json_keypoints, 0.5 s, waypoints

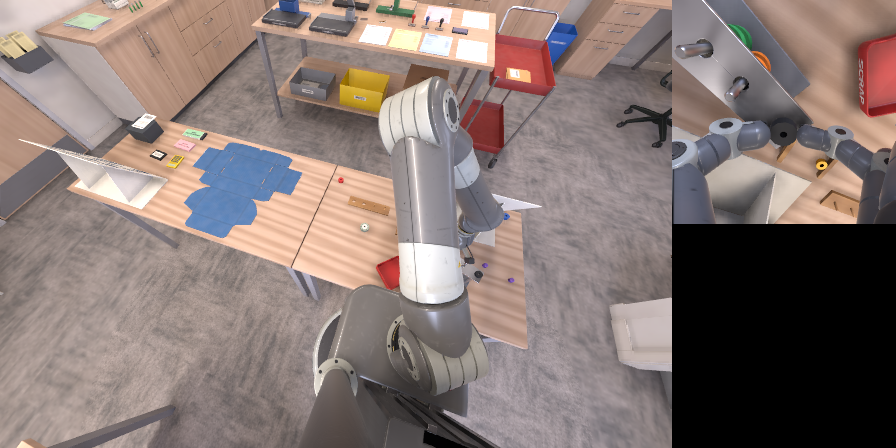R 433 -98 916, 0 1 -100, -43 90 0, 23, tips 0 -25 157, 30 112 168, 0 22 159, -30 110 169. Base. Camera 2 177 1722, 45 15 -88, 31 -95 0
{"arm": {"points": [433.0, -98.6, 1036.4, 442.6, -117.3, 916.3, 424.2, -78.5, 916.5], "thumb": [0.0, -24.5, 157.3], "index": [30.3, 111.8, 167.5], "middle": [0.0, 21.7, 159.0], "ring": [-30.3, 110.3, 168.5]}, "base": [0.0, 0.0, 0.000]}

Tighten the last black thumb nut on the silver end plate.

{"arm": {"points": [433.3, -99.5, 1035.7, 454.6, -100.5, 915.6, 411.3, -97.1, 915.8], "thumb": [0.0, -24.2, 157.2], "index": [30.3, 112.1, 168.0], "middle": [0.0, 22.3, 158.2], "ring": [-30.3, 110.8, 168.2]}}
